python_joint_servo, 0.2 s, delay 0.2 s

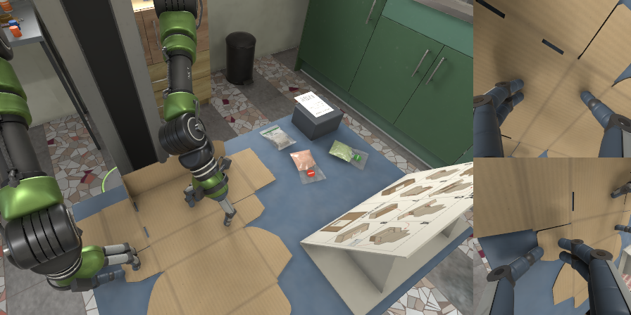R joints 0 25 42 -10 -66 -86, 570 -169 26, 1 51 -86, 0 86 51, 22, tips 0 -22 145, 12 18 146, -12 18 146. L joints -25 12 58 -38 -46 -109, 535 56 18, 2 -6 -100, 91 41 -1, 88, tips 0 54 145, 12 -51 145, -12 -52 146. Torso joints 788. Base. Camera 852 -82 640, -53 36 -77, 52 85 3
right.servo_j([0.003, 0.432, 0.725, -0.174, -1.158, -1.500])
right.gripper.move(0.022)
right.move_thumb(0.000, -0.022, 0.145)
right.move_index(0.012, 0.018, 0.146)
right.move_middle(-0.012, 0.018, 0.146)
left.servo_j([-0.432, 0.217, 1.008, -0.664, -0.811, -1.901])
left.gripper.move(0.088)
left.move_thumb(0.000, 0.054, 0.145)
left.move_index(0.012, -0.051, 0.145)
left.move_middle(-0.012, -0.052, 0.146)
torso.move(0.788)
base.move(0.000, 0.000, 0.000)

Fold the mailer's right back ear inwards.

right.servo_j([-0.004, 0.413, 0.781, -0.155, -1.196, -1.506])
right.gripper.move(0.009)
right.move_thumb(0.000, -0.017, 0.146)
right.move_index(0.012, 0.017, 0.147)
right.move_middle(-0.012, 0.018, 0.147)
left.servo_j([-0.436, 0.216, 0.968, -0.708, -0.781, -1.833])
left.move_thumb(0.000, 0.053, 0.145)
left.move_index(0.012, -0.052, 0.147)
left.move_middle(-0.012, -0.051, 0.147)
torso.move(0.787)
base.move(0.000, 0.000, 0.001)
